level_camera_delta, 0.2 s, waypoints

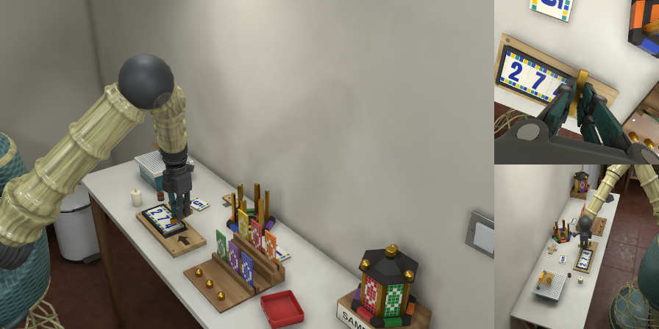R -234 905 1381, 1 100 0, 71 0 -70, 13. Base. Camera 1789, -1 47 88, 100 2 0

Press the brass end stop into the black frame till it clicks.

R486509484499514501487 B500500500
